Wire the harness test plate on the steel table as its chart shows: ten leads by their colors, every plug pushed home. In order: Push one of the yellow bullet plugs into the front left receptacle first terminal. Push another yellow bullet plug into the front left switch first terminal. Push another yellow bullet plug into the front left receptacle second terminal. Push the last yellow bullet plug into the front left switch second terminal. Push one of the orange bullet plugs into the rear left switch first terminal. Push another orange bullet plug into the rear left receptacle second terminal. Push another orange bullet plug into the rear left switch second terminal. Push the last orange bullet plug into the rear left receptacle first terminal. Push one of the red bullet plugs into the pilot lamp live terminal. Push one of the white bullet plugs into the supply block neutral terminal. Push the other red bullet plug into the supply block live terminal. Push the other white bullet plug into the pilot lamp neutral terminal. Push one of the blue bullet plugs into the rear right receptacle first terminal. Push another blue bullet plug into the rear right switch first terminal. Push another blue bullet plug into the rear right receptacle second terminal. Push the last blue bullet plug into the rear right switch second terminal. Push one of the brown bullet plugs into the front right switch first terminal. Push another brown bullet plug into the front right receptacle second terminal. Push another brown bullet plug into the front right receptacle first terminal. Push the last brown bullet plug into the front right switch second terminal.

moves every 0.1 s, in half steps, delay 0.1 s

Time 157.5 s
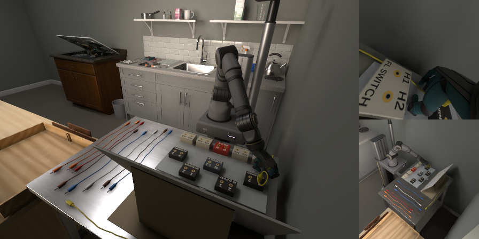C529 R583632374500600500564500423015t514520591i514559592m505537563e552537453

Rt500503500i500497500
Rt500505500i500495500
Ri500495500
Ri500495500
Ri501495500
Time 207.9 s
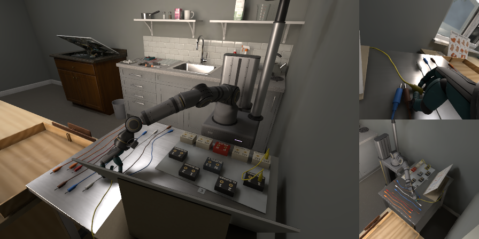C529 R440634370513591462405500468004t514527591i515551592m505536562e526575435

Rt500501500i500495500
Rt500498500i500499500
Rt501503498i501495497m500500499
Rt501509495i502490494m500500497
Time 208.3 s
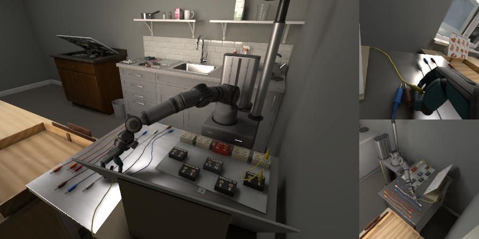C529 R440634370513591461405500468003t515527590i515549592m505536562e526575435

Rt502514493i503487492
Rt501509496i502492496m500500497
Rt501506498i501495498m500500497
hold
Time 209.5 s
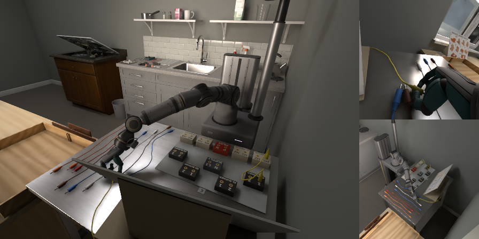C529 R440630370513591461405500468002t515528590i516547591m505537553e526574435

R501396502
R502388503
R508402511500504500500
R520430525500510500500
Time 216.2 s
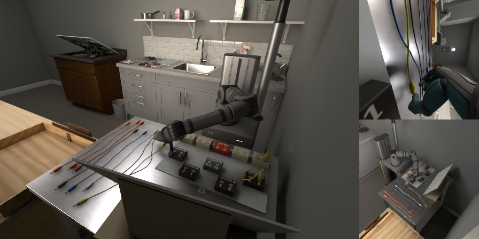C529 R486632422525578558408500539010t514523590i514555591m505537562e570578417

R500518500
Ri500495500
Ri500495500
hold
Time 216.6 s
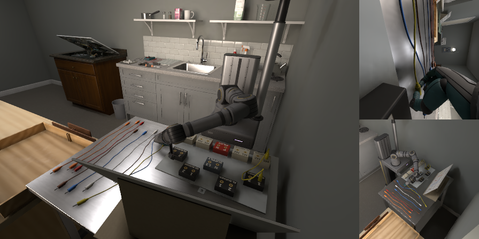C529 R486633422524578558408500539004t514527590i515551591m505537562e570579417

Rt500502500i500496500
Rt500500499i500498499
Rt501506497i501493497m500500498
Rt502511494i503488493m500500497
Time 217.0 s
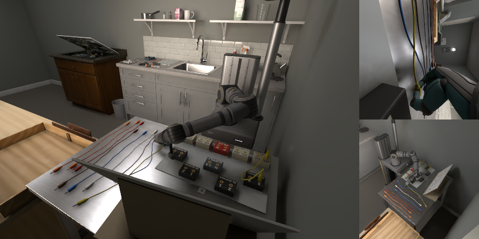C529 R486633422524578558408500539003t514528590i515549591m505537562e570579417

Rt502513494i503488493
Rt502514493i503486492m500500497
hold
Rm500500497
hold
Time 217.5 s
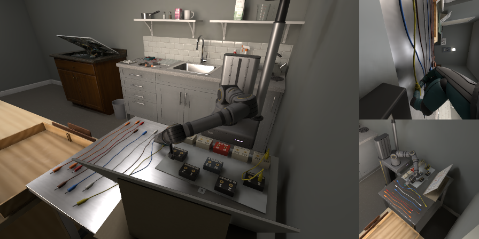C529 R486633422524578558408500539002t514528590i515549591m505537557e570579417

R500494500
R500478500m500500498
R500444500
R498400501t501510495i502490495m500500498e504460509
R497348500t501506497i501494497m500500498e502440516
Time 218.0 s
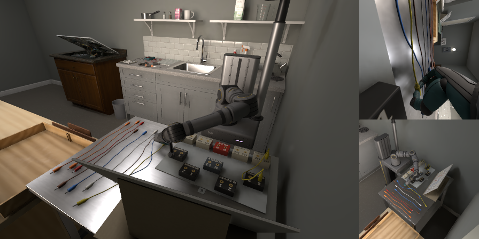C529 R486626422524578558408500539002t515528590i516548591m506537555e571576417

R497298500497500500500m500501498e496422525
R498260501488498501500t501508497i501493496e491400539
R500242503476494500500t501509496i502491495e483386554
R495250504455488503500t501511495i502490494e478376572
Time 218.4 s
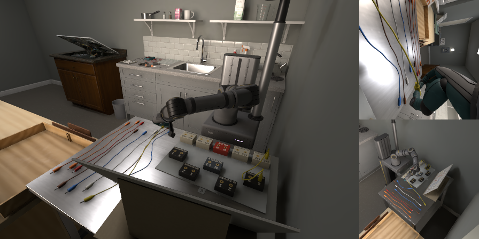C529 R485597421523580555407501538002t515528590i515548592m506538553e570561422

R489278498432482505500t501512494i502488493e477376588
R476324488407476505500t501514493i502487492e481384600
R461376474389470506500t501514492i503487491e488396607
R446422455377466507500t501516491i503485490e491410607
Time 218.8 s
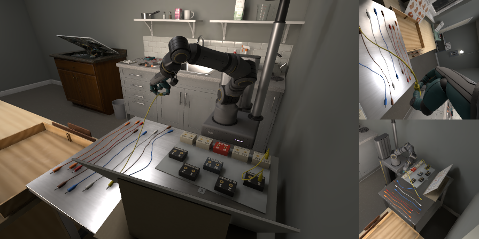C529 R483562418517597516403513522002t515528590i515548592m506538553e566543437

R430460437370464507500t502516491e487426605
R423482427368464509500
R422492423370466507500
R432490433380472508500
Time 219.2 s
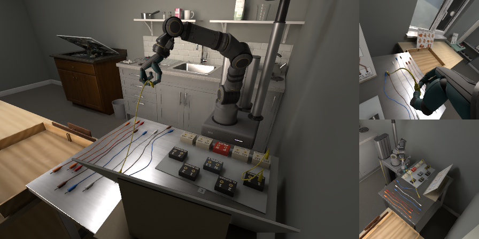C529 R472557406518586453402515491002t515528590i516548592m506538553e562532453

R444488447395476509500
R457476464417482508500
R472462478440486506500
R485436489462486502500
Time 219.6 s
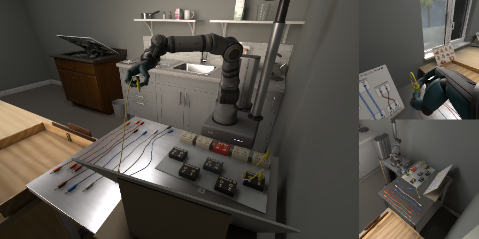C529 R465553398523557421403504475002t515528590i516548592m506538553e555531459

R494408495480484500500
R502388496490480500500e459520485
R510380493497476500500e447526484
R520394490500468500500e436530487
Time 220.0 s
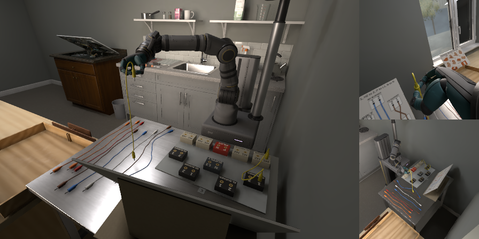C529 R464538397530547417406500466002t515528590i516548592m506538553e549533458

R528416487500462500500e428534495
R531444488499458498500
R533470488499458498500
R535490487499460498500
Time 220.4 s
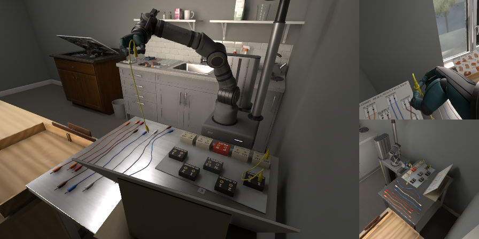C529 R470524395549548427416501445002t515528590i516548592m506538553e537539457

R538502488499464498500
R539516486497470500500
R541536488500476500500t502512494i502489493
R538564488500482500500t501507496i501492496
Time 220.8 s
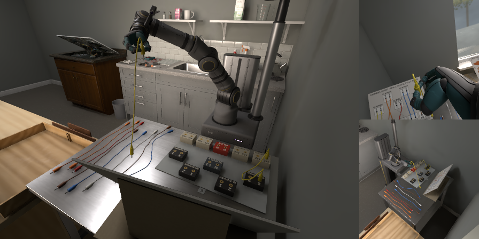C529 R476526393561547436428500431002t515528590i516548592m506538553e535540457

R533594491500488500500t501508496
R529610492t501510495i502490495
R523612491500496500500t501512494i502489494
R529594482503496500500t501513493i503488492e537488490
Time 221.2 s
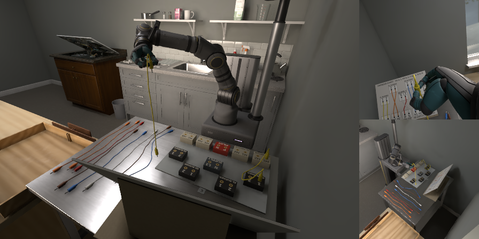C529 R481539392564546439431500428002t515528591i516548592m506538553e544536456

R540570464503494500500t501515492i502487491e533490488
R566548438503490500500t502516491i501485490e542488490
R593534411500488500500e550486494
R615534390500484500500t501512494i502489493e553488491
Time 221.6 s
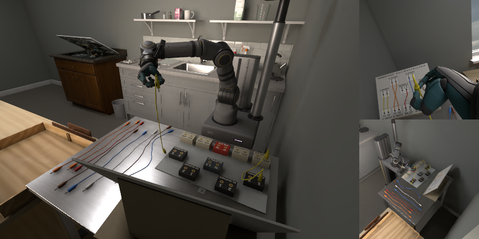C529 R488551386566547442434500425002t515528591i516548592m506538553e550534454

R629544378500478500500t501508497i501492496
R632554383501474502500
R628558400500470500500t501507497
R625554430500468500500t502508496i501491495
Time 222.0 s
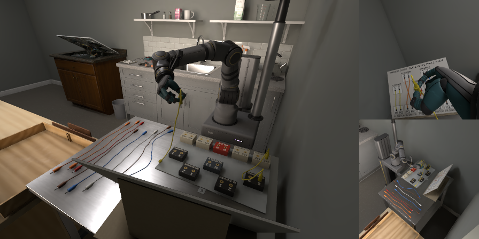C529 R511559366574547451445500416002t514528591i516548592m506538553e557534452

R624550460500466500500t502510495i502490494
R636554483500466500500t501508496i500492495
R654570502500466500500i498492495
R667596510500470500500t501509496i498491495e541482527
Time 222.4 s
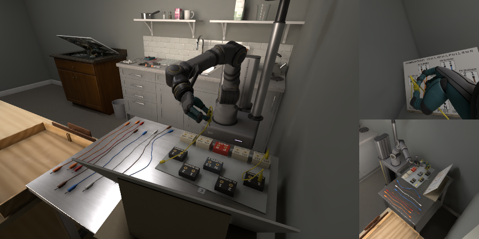C529 R530567361581547464459500409002t514528590i517548592m506538553e561532453

R674624515500472500500t502511495i503489494
R660650513502476499500t502513493i503488492
R635666513502480499500t502515492i503486491
R600666509503486500500t502516491i503485490
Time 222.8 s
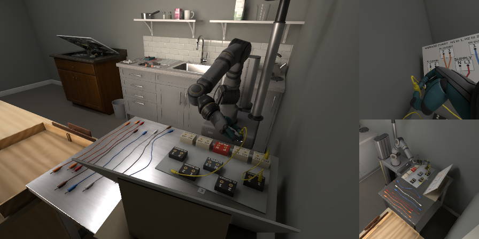C529 R560590364586546477475500403002t514528591i515548592m506538553e566532453

R565654508501492502500t502517491
R536628506
R515600504500498500500e506542439
R504568502
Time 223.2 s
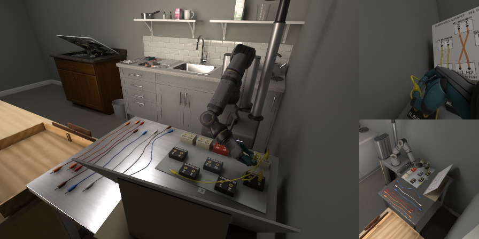C529 R569613365586547481478500402002t514529591i516548593m506538553e567538442

R500540500t503514492i502486490
Rt502510495i501490494
Rt502508496i501491495
hold
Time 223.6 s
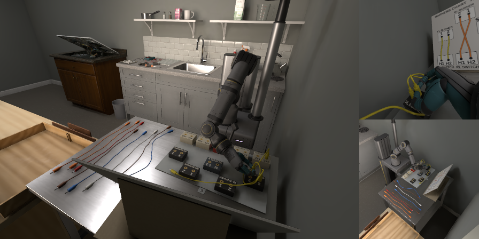C529 R569618365586547481478500402002t514528591i516548593m506538553e568541439

hold
hold
hold
hold
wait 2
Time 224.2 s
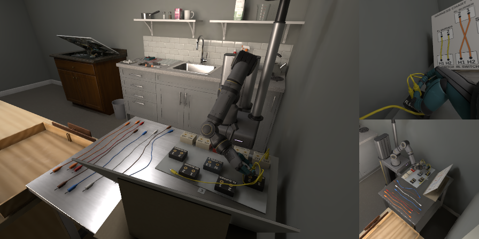C529 R569618365586547481478500402002t514528591i516548593m506538553e568541439

R496500501
hold
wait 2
R500498500
hold
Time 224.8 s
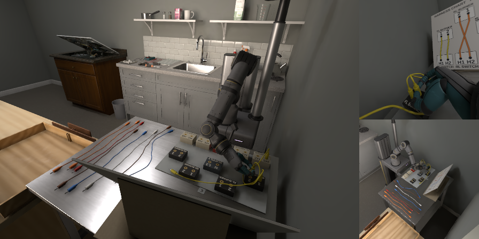C529 R568618365586547481478500402002t514528591i516548593m506538553e568541439

hold
hold
R498500501
hold
hold
